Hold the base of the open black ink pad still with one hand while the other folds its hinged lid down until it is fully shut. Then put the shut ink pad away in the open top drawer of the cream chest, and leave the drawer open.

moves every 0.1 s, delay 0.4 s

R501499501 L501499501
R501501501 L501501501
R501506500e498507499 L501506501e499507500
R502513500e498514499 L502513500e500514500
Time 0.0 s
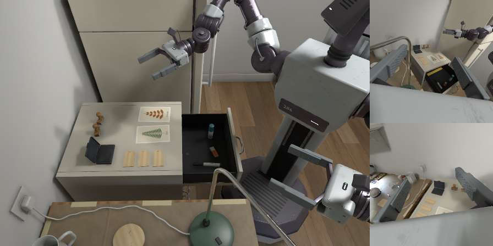C549 R464634430417517447447501585104e547582514 L554620324420509559560503580104e654657291

R502520500e498521499 L502520500e500521500
R501525501e496527502 L501525500e501525501
R501527500e494530503 L501527501e501526501
R501525501e496527501 L501525501e501524500
R501522501e498523499 L501522500e500523500
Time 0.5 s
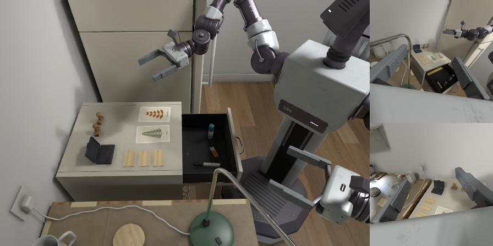C549 R464637430417517447447501585104e547587514 L554624324420509559560503580104e654662291

R502521501e499522499 L502522500e499522500
R502520500e499520498 L502520500e499522500
R501520500e499520498 L501520501e499521500
R501520500e499521498 L501520501e499521500
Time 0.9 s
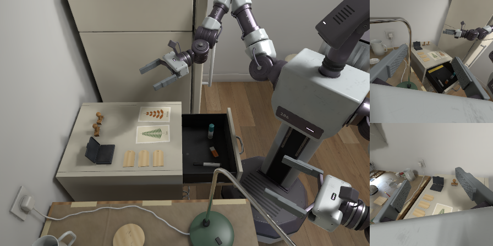C549 R464648430417517447447501585104e546598515 L554634324420509559560503580104e654672291

R501522501e498523500 L501522500e499523500
R501521501e499522499 L501521500e499522500
R501521501e499522499 L501521500e499522500
R501521500e499522499 L501521501e500522500
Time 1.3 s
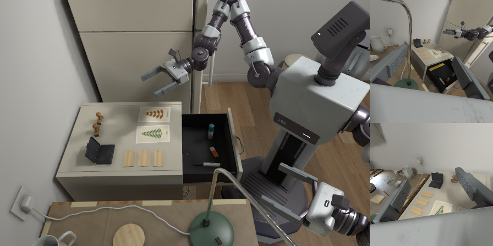C549 R464656430417517447447501585104e546607515 L554643324420509559560503580104e654681291

R502520500e500521498 L502521501e499522500
R502516500e503515495 L501517501e498519499
R501509501e503508495 L501509500e497512499
Re501503497
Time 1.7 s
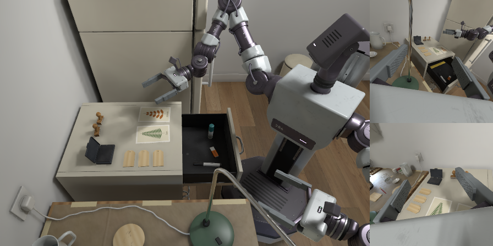C549 R464665430417517447447501585104e546616515 L554652324420509559560503580104e654690291

hold
hold
hold
R501500500
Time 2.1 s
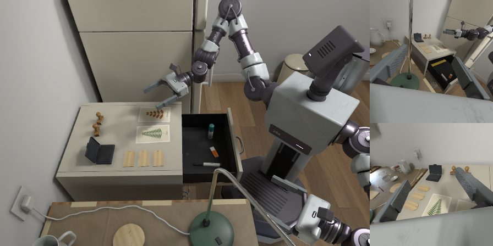C549 R464671430417517447447501585104e548620514 L554658324420509559560503580104e653695291

R500500499
R494504494501501498500
R485509486502503496500e477487475
R474517476503506492500e464483460
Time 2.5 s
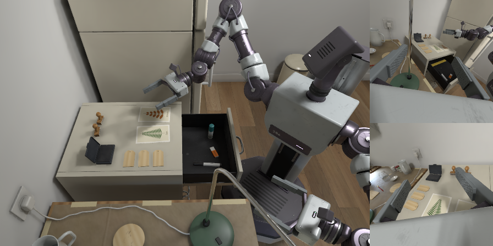C549 R464671430417517447447501585104e547620514 L554658324420509559560503580104e653695291

R465522468504508489500e455482446
R461524465504509488500e454481434 L501500500
R460524465504510487500e458485429
R462524467505510485500e463493431
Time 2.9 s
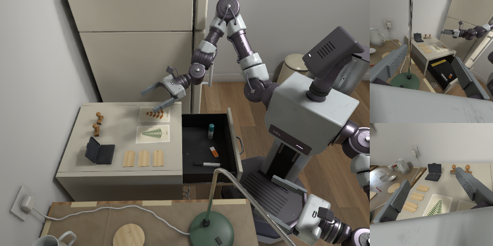C549 R458675425416523451450502587104e540616505 L554658324420509559560503580104e653695291

R464522470506511484500e466502438
R470519477506512483500e471507447
R476516484506513483500e476511456
R483512491505512483500e481512465
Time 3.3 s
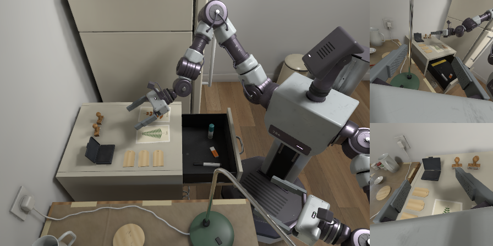C549 R442685411416540464462504592104e523611480 L554658324420509559560503580104e654695291

R487509494505512483500e482513468
R489508491505512483500e482515464
R488510485504511483500e481519455
R484517478503509485500e480526450
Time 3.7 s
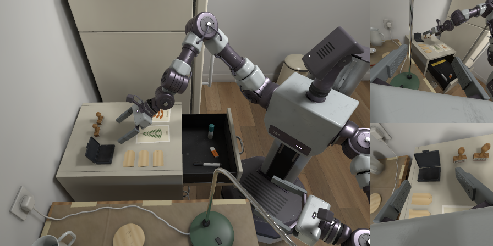C549 R432692403423561481479504598104e513614463 L554658324420509559560503580104e654695291

R480522476502507488500e480533450
R480525484502504493500e482533463
R483522494e486528480
R490513501e492516492
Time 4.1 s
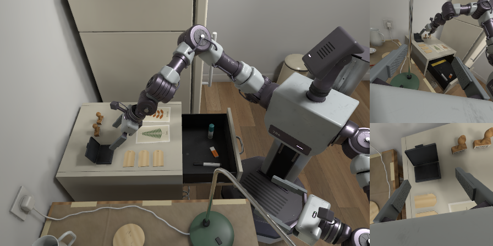C549 R426696398438578495494501600104e506621447 L554658324420509559560503580104e654695291

Re497507497
hold
hold
hold
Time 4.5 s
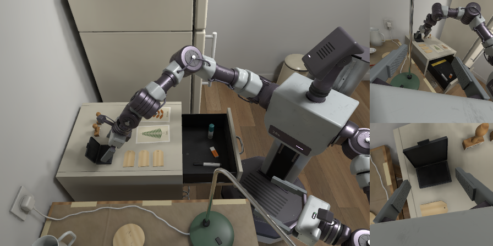C549 R419706393443582499498499600104e501631438 L554658324420509559560503580104e654695291

hold
hold
R501498501
R502498501
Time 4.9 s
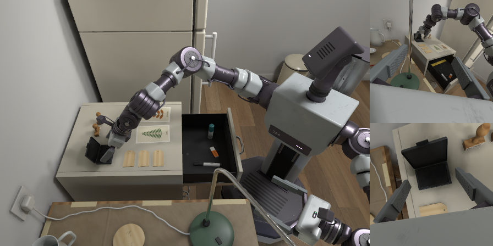C549 R419706393443582499498500600104e501631438 L554658324420509559560503580104e654695291

hold
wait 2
R496506501
R491513501
R488518501
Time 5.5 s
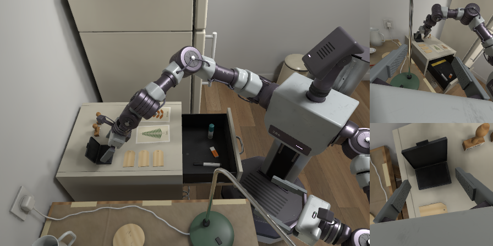C549 R419705393443582499498500600104e501631438 L554658324420509559560503580104e654695291

R488518501
R490514500
R493510500
R497505500
hold
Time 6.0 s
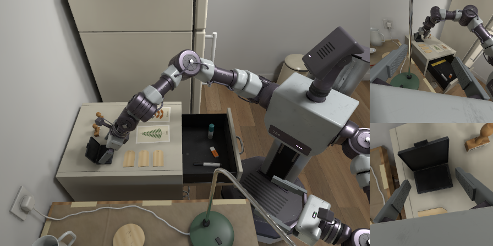C549 R416710394443582499498500600104e499634437 L554658324420509559560503580104e654695291

R501499501
hold
hold
R501500501500500500460
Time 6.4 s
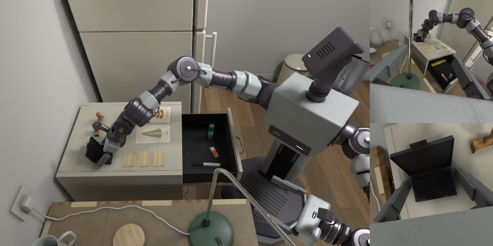C549 R413714393443582499498500600104e498638434 L554658324420509559560503580104e654695291

R501499501500500500460
R501499501500500500460
R501499500499500500460
R501499500499500500490
R501499500500500500490
R501499501500500500490
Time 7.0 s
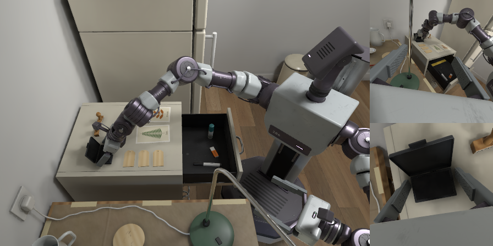C549 R413715394443582499498500600095e498638434 L554658324420509559560503580104e654695291

hold
hold
hold
R502495500
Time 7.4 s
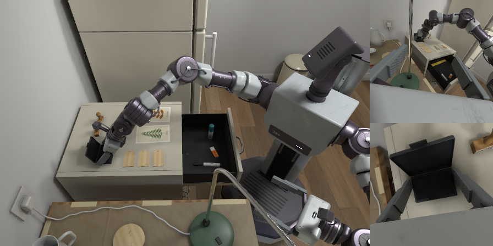C549 R413715393443582499498500600094e498639434 L554658324420509559560503580104e654695291

R504489500
R507480500
R509474501
R509473501
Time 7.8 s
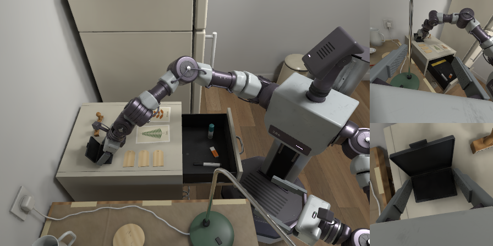C549 R413715394443582499498500600094e498638435 L554658324420509559560503580104e654695291

R508477501
R506485500
R503492500
hold
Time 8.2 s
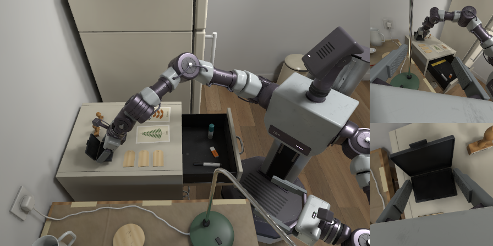C549 R415707393443582498498500600094e500633436 L554658324420509559560503580104e654695291

hold
hold
R506498500500496501500
R512497497499492501500
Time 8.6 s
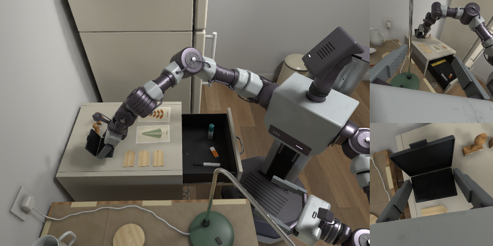C549 R416702393443582499498500600094e501631436 L554658324420509559560503580104e654695291

R519495495498487501500
R524494492498483500500
R527494491498481500500
R528494491498480501500
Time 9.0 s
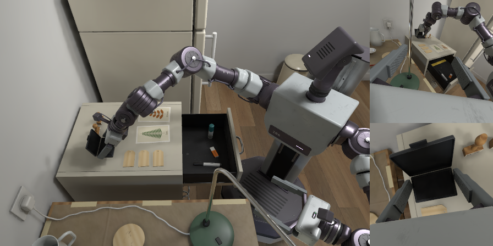C549 R418702393442582496493500600094e502630440 L554658324420509559560503580104e654695291

R529494492498480501500
R530494492498480501500
R532493492497480500500
R533493492497480500500
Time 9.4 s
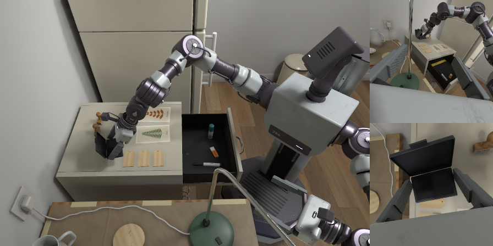C549 R428700389445581480469503595094e503626453 L554658324420509559560503580104e654695291

R533493493498480501500e501508527
R533494493498480501500
R533494494498480501500
R535494495498480500500
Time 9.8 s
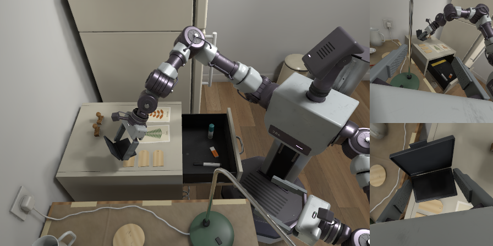C549 R440698386452579463444505583094e505627466 L554658324420509559560503580104e654695291

R536493495498480500500
R536493496498480501500
R536493497498480501500
R537494498498480500500
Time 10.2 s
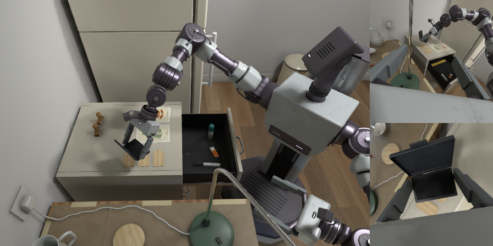C549 R453696383463577449424506564094e506630476 L554658324420509559560503580104e654695291

R538493498498480500500
R538493499498480501500 L501500502
R539493500498480501500 L499504510501501501500
R539494501498480500500 L496510520502501502500
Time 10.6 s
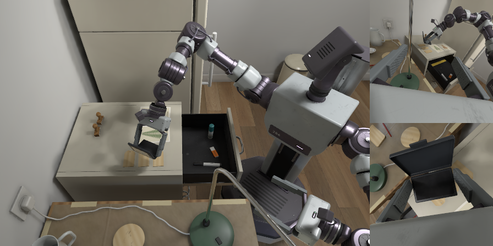C549 R467693382478576438409506541094e507633484 L554658324420509559560503580104e654695291

R539494501498480500500 L492518533503502503500
R539493502497480501500 L490524542503503503500
R539493504497480501500 L489528548504504503500
R539494505498480501500 L489528549504504504500
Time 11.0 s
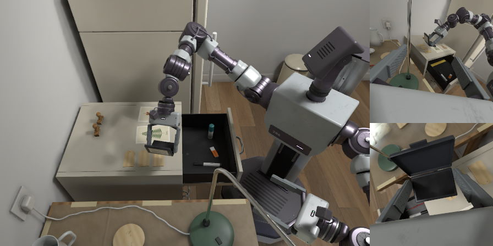C549 R482691382494574433401506515094e508636490 L553659328421508560561502580104e653698292

R539494505498480500500 L489528549504504504500
R539494506498480501500e500504502 L488527549504504504500
R538493507498480501500e499504501 L488527549504504504500
R538494508498480501500 L489528550504504504500
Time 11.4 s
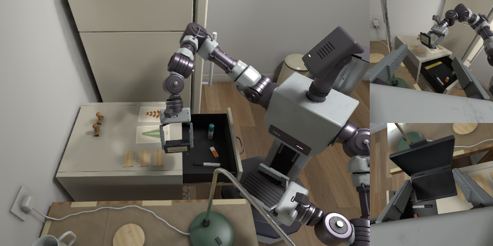C549 R495689383510571431401505491094e509638493 L549669343423502563563501577104e649708295

R538494509498480500500 L489528549504504504500
R538494510498480500500 L489526547504503503500
R538494510498480501500 L486522546504503503500
R536494510498481501500 L482517545503502502500
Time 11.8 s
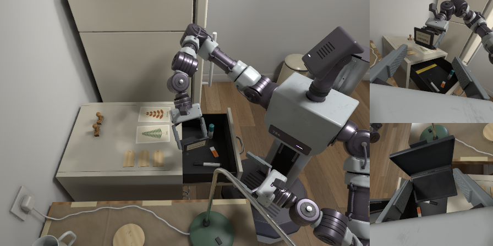C549 R512687386530570435408503461094e509640495 L543681365427494568568501573104e640727308

R529495508499484501500 L477509540
R520496506499489500500 L474500534500501501500
R511498503 L476495527
R506499502 L480495523500500500500e472500518
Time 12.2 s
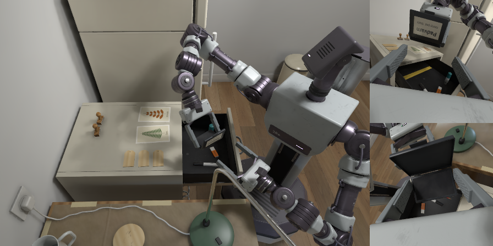C549 R526685389546569443422500438094e510640495 L537690383430487570571500570104e633739321

L485496517
L489496513
L494497506
R501499499500499500500
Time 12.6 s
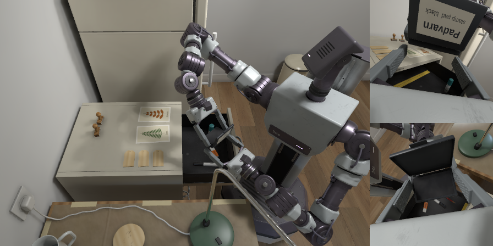C549 R531684391551568448428500430094e510639494 L527690395431486571572500570104e620740330

hold
R501499500
hold
hold
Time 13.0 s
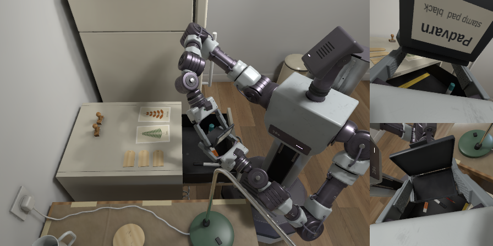C549 R531684391551568448429500430094e510639494 L524689399431486571571500570104e616740332

hold
R502499499 L502499500
hold
hold
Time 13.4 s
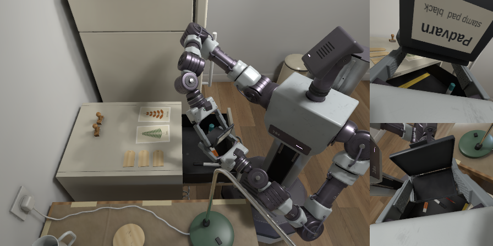C549 R531684391552568448429500430094e510639494 L524689399431486571571500570104e616740332

hold
L502499501500500500460
L502499501500500500460
L502499500500500500460
L501499500500500500460
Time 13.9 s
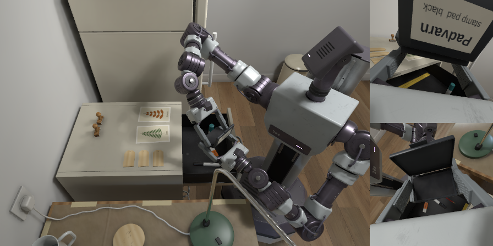C549 R531684391552568448429500430094e510639494 L524689399431486571571500570104e616740332

L501499500500500500490
L501499500500500500490
L501499500500500500490
hold
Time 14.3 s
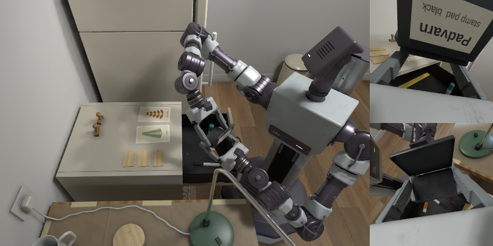C549 R531684391552568448429500430094e510639494 L524689399430486571571500570094e616740332

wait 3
R502500500500500501510
hold
L502499500
hold
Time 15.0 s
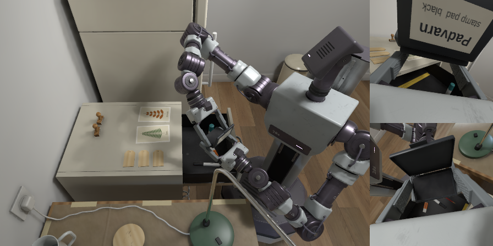C549 R531684391552568448429500430094e510639494 L524689399430486571571500570094e616740332

R501495501501500501500
R500489503502500502500
R499484503504500503500
R499483504504500504500
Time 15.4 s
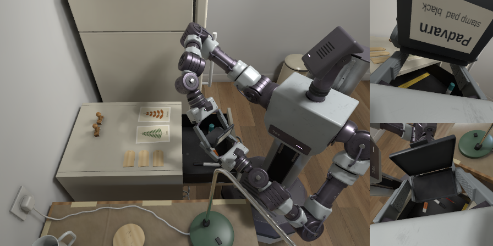C549 R532684391551568448429500430104e510638494 L524689399430487571571500570094e616740332

R499487503503500504500
L501499500
hold
hold
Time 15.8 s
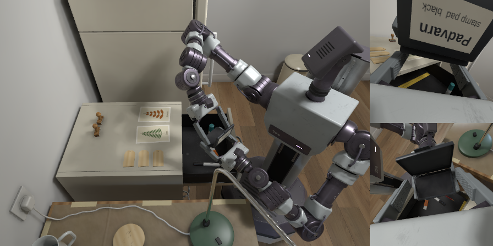C549 R531679392549572451429500430104e512633493 L524689399430487571571500570094e616740332

hold
R503487499504500503468
R504474497507500506500
R510465492508500508500
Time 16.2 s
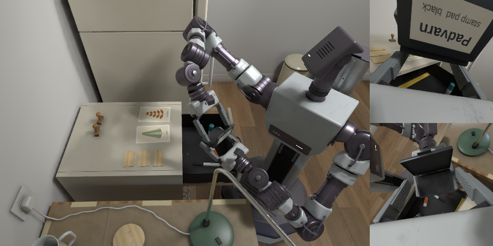C549 R530678392547574452429499430104e513632493 L524689399430487571571500570094e616740332

R515467487507500507500
R520478482504500504500e508475476
R523492478e500487478
R521509480500500500500e493497482
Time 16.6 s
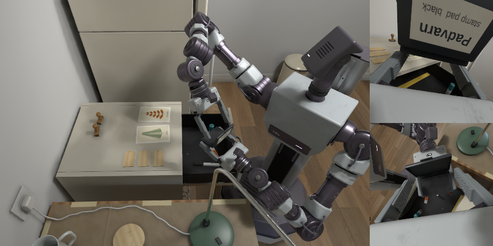C549 R531670391542580457429500430090e517621488 L524689399430486571571500570094e616740332

R516519485
R503516498
R490508512
R481503521
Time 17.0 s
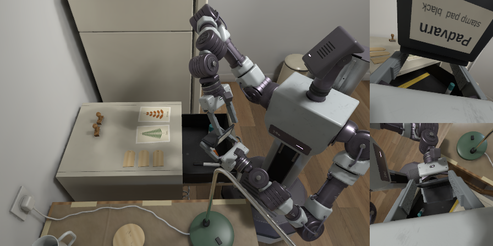C549 R539666384539583461429500430072e519614480 L524689399430487571571500570094e616740332

R479505524
R479511522
R482517520
R486524515
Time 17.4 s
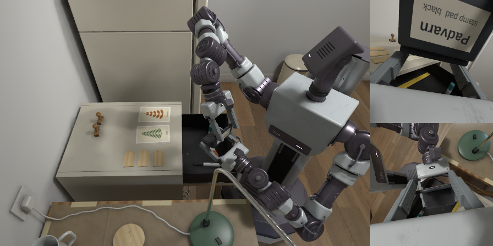C549 R537670386540583460429500430072e518617482 L524689399430487571571500570094e616740332

R492526510
R497522505 L501498500
R500514502 L501497500
R501509500 L501495501
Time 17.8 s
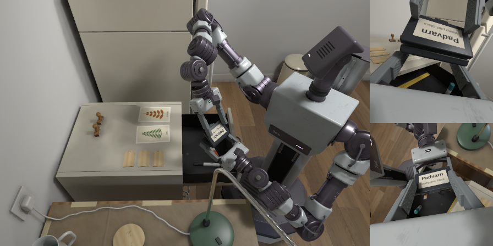C549 R529677394540582460429500430072e517622488 L524689399430487571571500570094e616740332

R502507500 L501492501501500501500
hold
R502505500
hold
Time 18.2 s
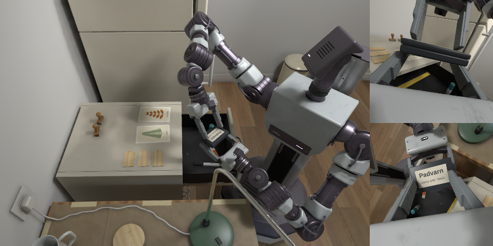C549 R528683395540583460429500430072e515625489 L524689399430488571571500570094e616739332

hold
hold
R502502499502501502532 L502495500
R502497499504501504500 L502498500
R503494499505501505500 L502500500
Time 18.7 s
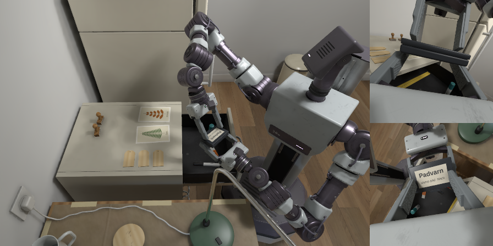C549 R528683395540582460429500429072e515625490 L524689399430489571571500570094e616739331

R504493498506500506500e507482486 L502501500
R505494497506500507500
R505496495507500507500
R506502495505500505500
R505508496503500503500
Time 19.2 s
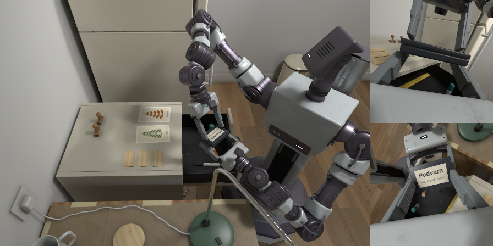C549 R528681395536586463428500430090e517620486 L524688399431485571571500570094e616740332

R505511498
R504510498
R503506498
hold
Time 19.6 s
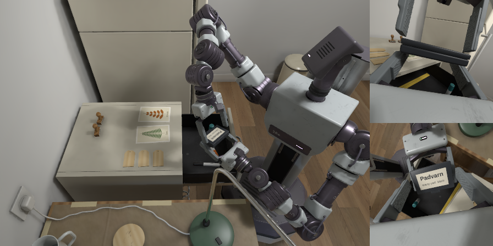C549 R530681393529591470429500430104e520614480 L524688399431486571571500570094e616740332

hold
hold
R502499500500500500460
R502499500500500500460
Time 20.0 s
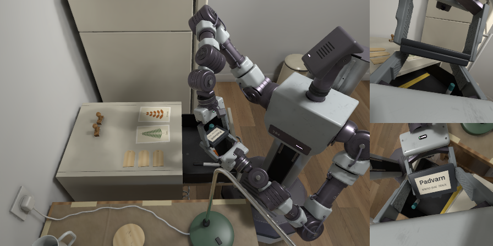C549 R530685393529591471429500430104e519614479 L524689399430486571571500570094e616740332

R502499500500500500460
R501499500500500500460
R501499501500500500490
R501499501500500500490
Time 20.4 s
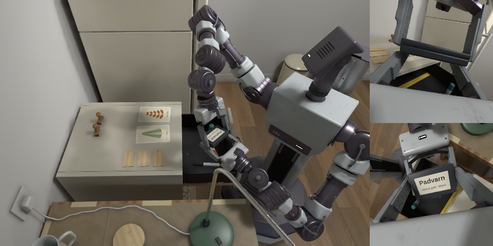C549 R530685392529591471429500430097e519614479 L524689399431486571571500570094e616740332

R502499501500500500490
hold
hold
hold
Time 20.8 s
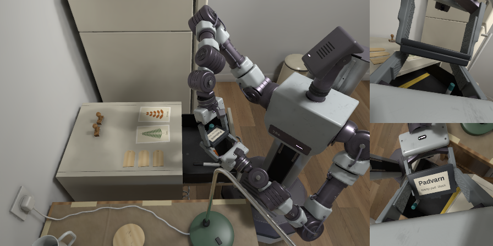C549 R530685392529591471429500430094e519614479 L524689399431486571571500570094e616740332

hold
L501499499500500500510
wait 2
R501499500
L506500496
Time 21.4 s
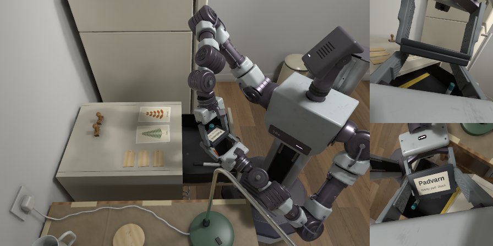C549 R530685392529591471429500430094e519615480 L524689399431486571571500570095e616740332

L513502488
L524504477
L533505468
R501502504501498501500 L534505467
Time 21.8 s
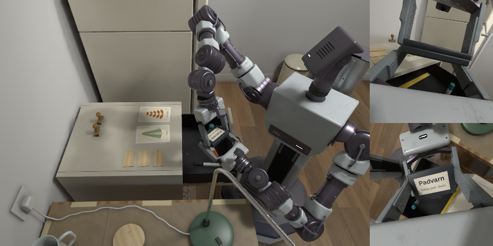C549 R530685393529591471429500430094e519615480 L524689399431486571571500570104e616740332

R498508511501495502500 L529505472
R495517522502490504500 L519503482
R492526533502486505500
R491531540503483506500
